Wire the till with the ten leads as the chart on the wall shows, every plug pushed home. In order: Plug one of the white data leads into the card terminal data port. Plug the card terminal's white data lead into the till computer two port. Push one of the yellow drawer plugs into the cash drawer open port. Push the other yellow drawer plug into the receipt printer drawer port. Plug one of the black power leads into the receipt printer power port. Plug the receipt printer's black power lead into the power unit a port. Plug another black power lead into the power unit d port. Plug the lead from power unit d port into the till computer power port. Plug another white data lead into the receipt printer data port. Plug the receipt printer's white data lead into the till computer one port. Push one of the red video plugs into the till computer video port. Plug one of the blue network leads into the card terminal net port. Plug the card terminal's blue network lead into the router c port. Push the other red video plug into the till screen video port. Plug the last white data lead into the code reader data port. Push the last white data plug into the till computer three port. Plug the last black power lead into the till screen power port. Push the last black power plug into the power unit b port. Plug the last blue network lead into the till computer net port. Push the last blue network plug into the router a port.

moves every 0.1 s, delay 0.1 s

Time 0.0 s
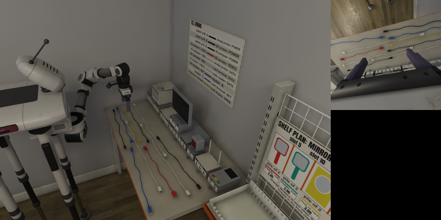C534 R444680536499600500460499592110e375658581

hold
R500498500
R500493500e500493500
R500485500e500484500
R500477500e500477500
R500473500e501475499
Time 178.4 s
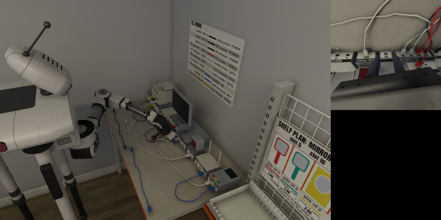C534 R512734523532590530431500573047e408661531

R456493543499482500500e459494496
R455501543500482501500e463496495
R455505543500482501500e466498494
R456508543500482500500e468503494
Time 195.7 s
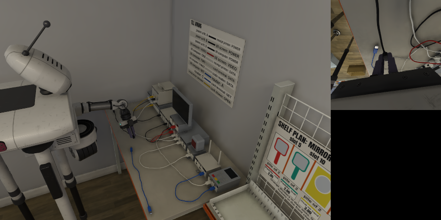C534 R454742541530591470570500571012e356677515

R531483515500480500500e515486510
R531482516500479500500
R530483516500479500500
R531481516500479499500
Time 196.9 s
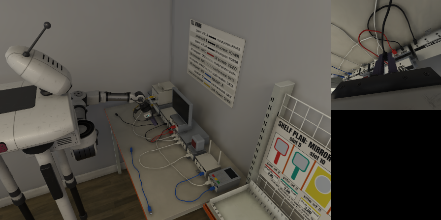C534 R491734560542591504491500600012e381663527

R529513516500480500500e532495508
R529507515500481500500e533494507
R526503513501484500500e529495505
R521501511501489500500e524499504
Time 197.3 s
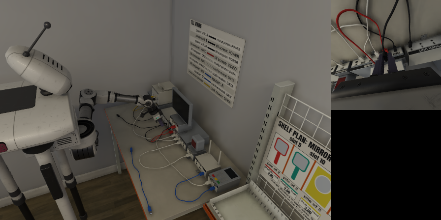C534 R502737566540591514466500594012e394661530

R517502509500494500500e520501503
R512501506
R508501504
R504500502
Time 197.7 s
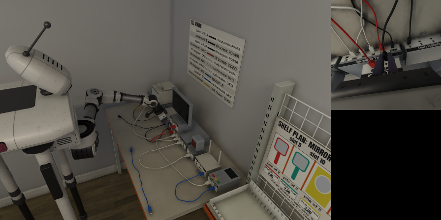C534 R507738569539591516461500592012e400662531

R502500500
hold
hold
hold
R504501498500499499500
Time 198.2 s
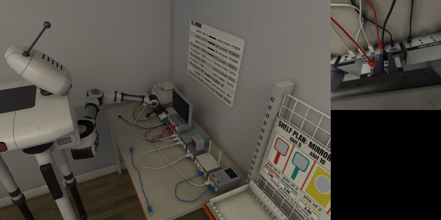C534 R508738569539591516461500592012e401662531

R509501496
R511501497500499500500
R510500501
R507500502
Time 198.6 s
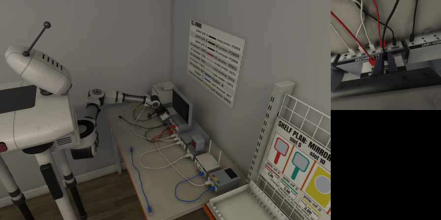C534 R512738568539591517460500592012e404663531

R505500503
R506500502
R508500502
R509500503500500499500
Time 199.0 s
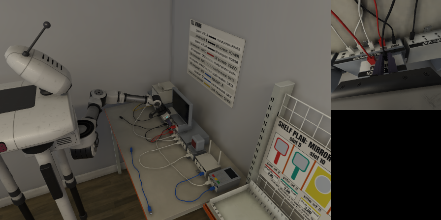C534 R513738569538591517460500591012e406663532

R510500503500500498500
R510500504
R511500504501500497500
hold
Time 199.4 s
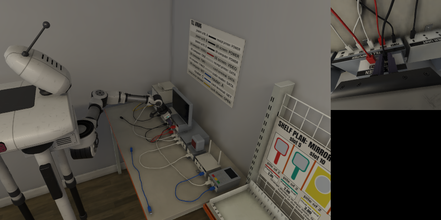C534 R514738570538591516460501591012e407664532

hold
R506500502e500498500
R502500500502500497510e494496499
R501500499e494496499
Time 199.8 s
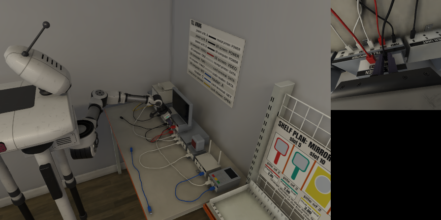C534 R514738569539590516460501591012e407663532

hold
hold
R502500499500500499500
hold
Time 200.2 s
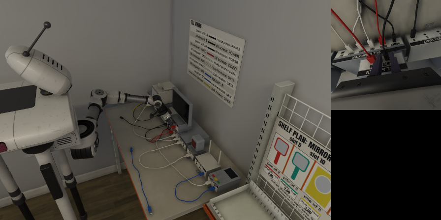C534 R515738569541590517460501592022e406663532

hold
hold
hold
R493490498
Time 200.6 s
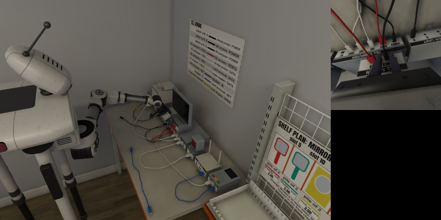C534 R515738569541590517460501591022e406663532

R484480497500498500500
R474478499500491500500
R467485502500484500500e477474492
R465489507500480500500
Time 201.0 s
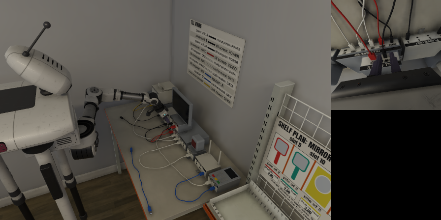C534 R505731569539590522450501586022e398656530

R465489511500480500530
R466489514499480500500
R467490518499480501500e484491494
R468494520499480501500e484502497
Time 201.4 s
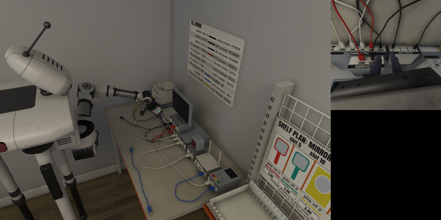C534 R492727574531590531427501569040e390649526

R467498521500480501500
R467503521500480500500
R467505521500480500500
R467509520500480500500
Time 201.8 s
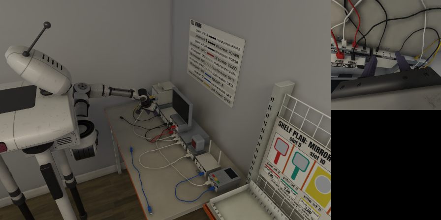C534 R479727583521590538411501546052e385650525

R467511519500480501500e496498498
R468511519500480501500e498499499
R469511519500480500500e498501500
R468511519500480500500e496504500
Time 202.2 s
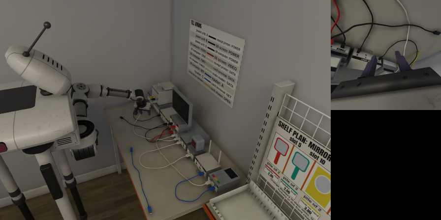C534 R466732591509590542402501519052e384650525

R467511519500480500500e498505501
R468511518500480500500e499505501
R468512518500480500500e500506502
R468511518500480500500e500507502
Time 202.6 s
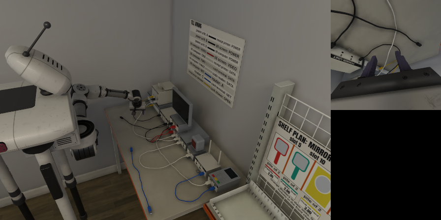C534 R453736598497590543400501491052e383652525

R468511518499480500500e502508503
R468511518499480500500
R468511518500480500500
R468512517500480501500
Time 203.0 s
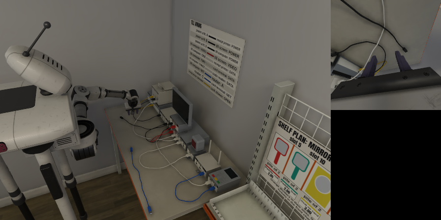C534 R440741606485591540407501464052e383656526

R469511517500480501500
R470513516500481500500
R471514516500481500500e506513503
R474514513500483500500e508512504
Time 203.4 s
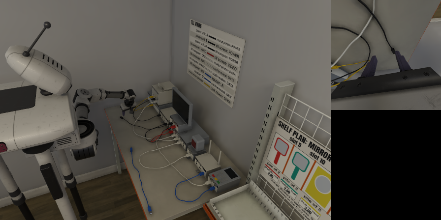C534 R427746613475591534420500440052e385662528

R480511511500486500500
R485509507500490500500
R490507505500493500500
R495503503
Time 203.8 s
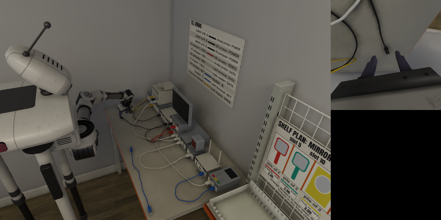C534 R421750616470591530431500428052e388666529

hold
hold
R500500500
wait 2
R497507503500499500470
R494514507
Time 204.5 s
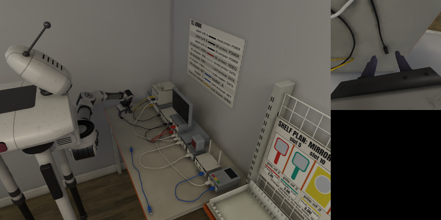C534 R420750617470591529431500427052e388667530

R492518508500499500500
R493517507
R494515506
R495512504
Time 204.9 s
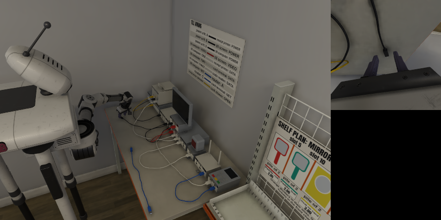C534 R417757620469591529432500427028e390673530

R497509503
R498506502
hold
hold
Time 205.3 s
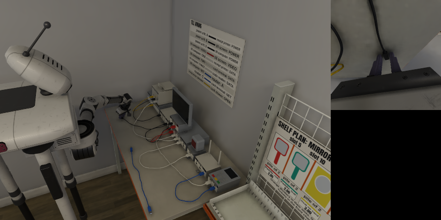C534 R416760621469591529432500427022e390675531

hold
R500500500500500500478
hold
hold
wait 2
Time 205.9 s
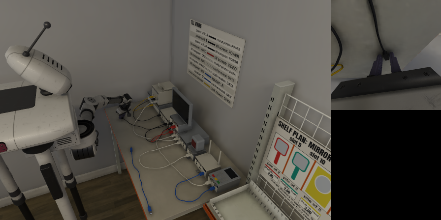C534 R416760621469591529432500427012e390675531

hold
hold
hold
R504488500500503500500e500488500
R509477500500507500500
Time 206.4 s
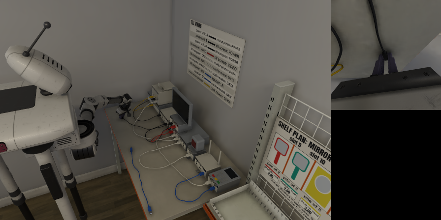C534 R417759621470591529431500428012e390674531

R515470499500513500500
R520474497500518500500
R524476497500521500500
R527479495500521500500
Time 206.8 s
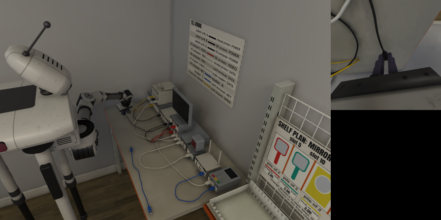C534 R424748620477591536417500445012e387666529

R528481493500521500500
R529483492500521500500e496484496
R529483492500521500500e497487497
R530483491500521500500e497489497
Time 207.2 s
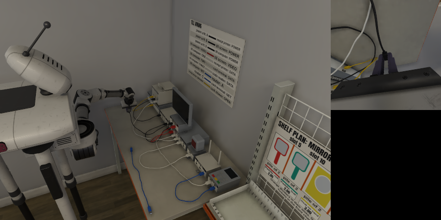C534 R436741617488590541404500471012e385660528

R530483491500521500500e497492498
R529484491500521500500e498492498
R529483491500521500500e499494499
R529484491500521500500e500495499
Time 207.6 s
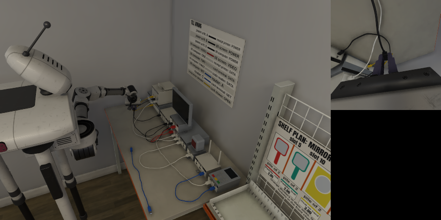C534 R447734613500590543400500501012e384657527

R531485490500521500500e500497499
R531488490500521500500e502499500
R532495489499521499500e504503502
R530504490499521500500
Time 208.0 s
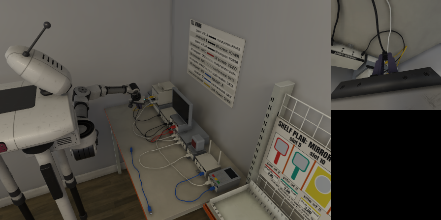C534 R460729609513591541405500530012e385657527

R526515491500521500500
R520524493501521500500
R516530495500521499500
R514531497500521499500
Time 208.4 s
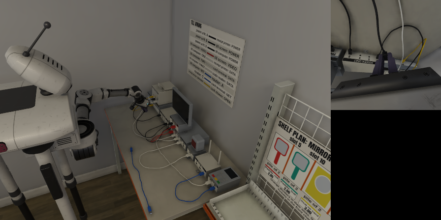C534 R469738606524591535417500556012e385665529

R515530499500521500500e507525504
R518528500500521500500
R522524503500521500500
R525521506500521500500
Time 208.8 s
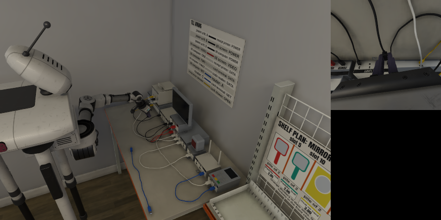C534 R476749606534591526437501578012e390676531

R526516509501520500500
R526512509501518500500
R522508508501513500500
R518506507500507500500
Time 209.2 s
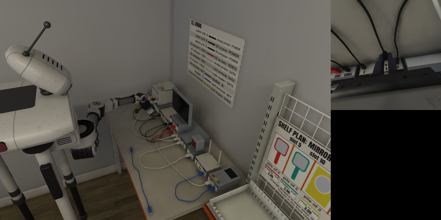C534 R486754609539590517459500591012e403685532

R512503506
R508502504
R504500502
hold
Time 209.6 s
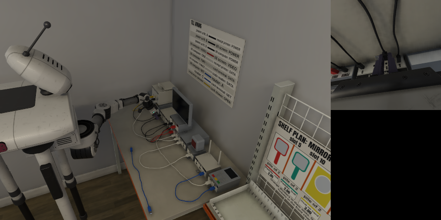C534 R490755611539590516460501592012e409687532

hold
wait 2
R504500498500501501500
R508500496
R511500498
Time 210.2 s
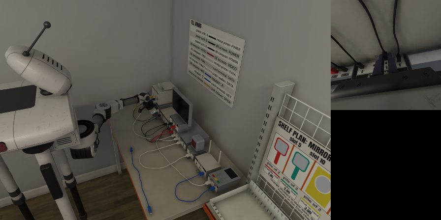C534 R491755610539591516461500592012e411686532

R510501502
R509501503
R507500503501500500500
R506499503
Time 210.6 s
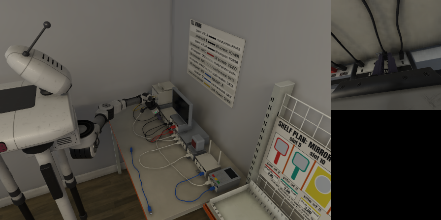C534 R495756611539591516461500592012e415687532

R506499503
R507498503
R509498503
R510498504501500498500
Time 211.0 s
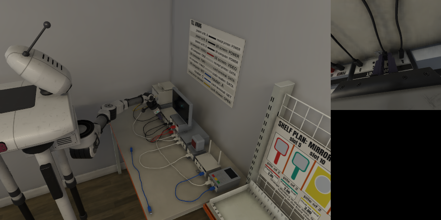C534 R496756611537591516461500592012e419688531

R511498505502500497500
R509498504
R508498503
hold
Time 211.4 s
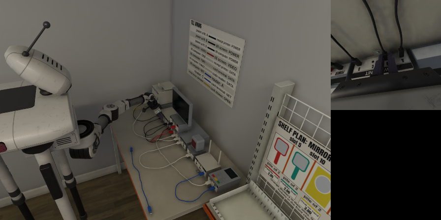C534 R497756612538591516461500592012e421688531

hold
R504498502e496496501
R501498500502500497510
R500498500
hold
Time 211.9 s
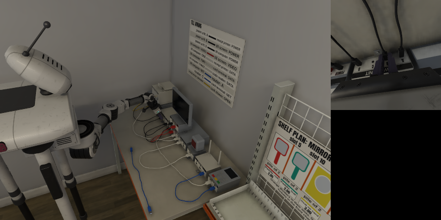C534 R497756612539591517461499592012e418687532

hold
hold
hold
hold
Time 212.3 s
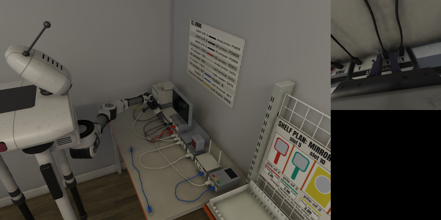C534 R498755612540590518461499592022e418687532

hold
R494489496500499500500
R487478491500497500500
R477471482500491500500
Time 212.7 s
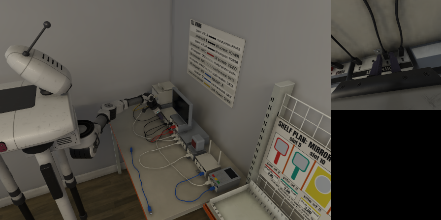C534 R496753611540590518460499592022e412684532

R471473472499485500500e442466499
R469479462499481500500e443460494
R472484456499480500530e452458490
R475489452499480500500
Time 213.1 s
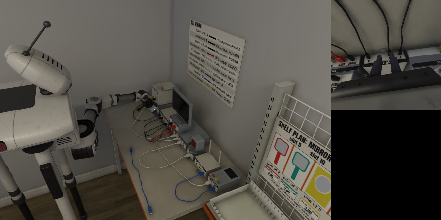C534 R485743599535590526442499581022e390669530

R477491451499480500500
R477492450499480500500
R478494449499479500500
R478495449499479501500e483472487
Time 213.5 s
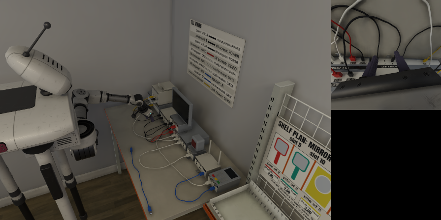C534 R475739579527590534422500562052e378656525

R478498449499479501500e488477489
R477503450499480500500e486495492
R477507450499480500500e484510495
R478509450499479500500
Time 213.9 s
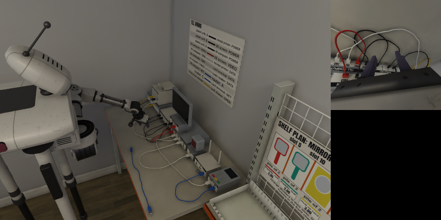C534 R466739559516590540407500538052e372652521

R478510450499479500500
R479511451500480500500
R479511454500481500500e501507502
R482512459499483501500e504507504
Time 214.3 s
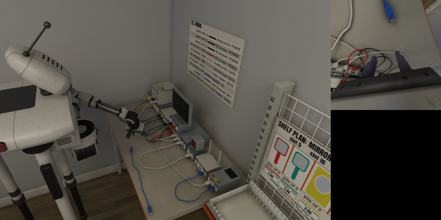C534 R457743539505590543401501510052e369655521

R484512464499485500500e505509504
R487513471499488500500
R490511477500490500500
R493510484500493501500
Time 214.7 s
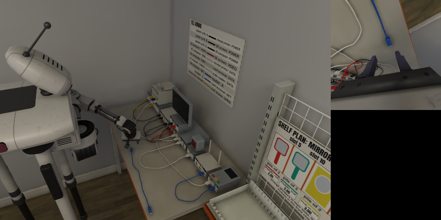C534 R450748525497591542400501491052e371660522

R496507489500495500500
R497504495499497500500
hold
hold
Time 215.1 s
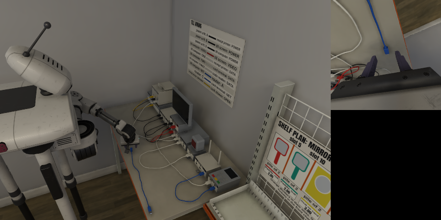C534 R448750521494591541401500484052e372662523

hold
hold
R499507504500500500472
R498514508
R497518510
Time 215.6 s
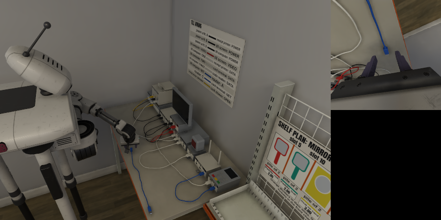C534 R448752522494591541401500484052e371663523

R498517509e501508501
R498515507e502506501
R499512505
R499508504
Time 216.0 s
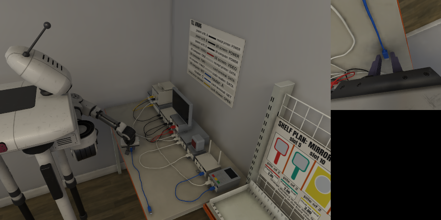C534 R447758526494591541401500484024e371666524

R500505503
hold
R500501500
hold
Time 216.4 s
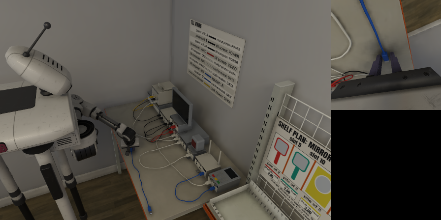C534 R447760527494591541401500484024e371667524

R500500500500500500476
hold
hold
hold
hold
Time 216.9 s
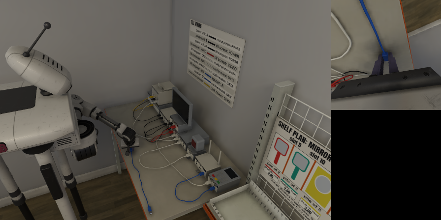C534 R447760527494591541401500484014e371667524

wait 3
R505488500500503500500
R511476500500507500500
R521471500500513500500e508476500
R529474500500518500500
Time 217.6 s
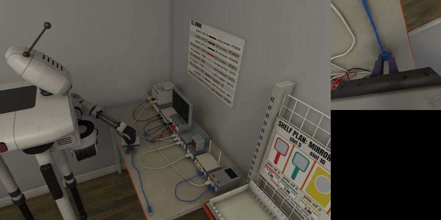C534 R450754527496591542400500490014e372662523

R536483499500521500500
R540491498500521500500
R542498497501520500500e527499510
R542500496501520500500e527500510
